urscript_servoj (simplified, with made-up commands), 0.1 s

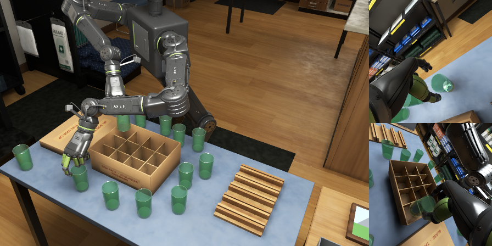R joints 113 -10 -109 103 -104 35 -126, 316 225 218, -2 1 -100, 30 95 0, 29, tips 16 16 124, 15 75 125, 7 45 63, -10 43 56, -22 42 51. L joints 76 62 -88 101 45 -70 79, 553 365 132, -1 -1 -100, -86 -50 1, 76, tips 15 -2 125, 24 -92 125, 7 -93 125, -10 -40 66, -21 -39 59. Torso joints 465. Base. Camera 693 1301 981, -43 -68 -60, -86 52 3
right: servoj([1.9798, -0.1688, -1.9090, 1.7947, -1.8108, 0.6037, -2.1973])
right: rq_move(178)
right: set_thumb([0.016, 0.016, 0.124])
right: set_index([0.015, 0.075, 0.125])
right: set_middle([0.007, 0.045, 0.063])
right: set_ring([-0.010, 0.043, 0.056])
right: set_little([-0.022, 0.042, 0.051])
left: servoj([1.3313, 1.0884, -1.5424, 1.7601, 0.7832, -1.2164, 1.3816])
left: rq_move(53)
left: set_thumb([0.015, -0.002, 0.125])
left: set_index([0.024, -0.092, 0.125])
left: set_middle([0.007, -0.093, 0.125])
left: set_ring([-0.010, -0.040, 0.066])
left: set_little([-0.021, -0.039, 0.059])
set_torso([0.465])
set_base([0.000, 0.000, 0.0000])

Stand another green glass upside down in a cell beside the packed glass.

right: servoj([1.9715, -0.1728, -1.9062, 1.7957, -1.8300, 0.6142, -2.2081])
right: rq_move(218)
right: set_thumb([0.017, 0.043, 0.118])
right: set_index([0.018, 0.050, 0.118])
right: set_middle([0.007, 0.045, 0.062])
right: set_ring([-0.010, 0.043, 0.055])
left: servoj([1.3267, 1.0869, -1.5483, 1.7674, 0.7607, -1.2199, 1.3945])
left: rq_move(52)
left: set_little([-0.022, -0.039, 0.060])
set_base([0.000, 0.000, 0.0001])
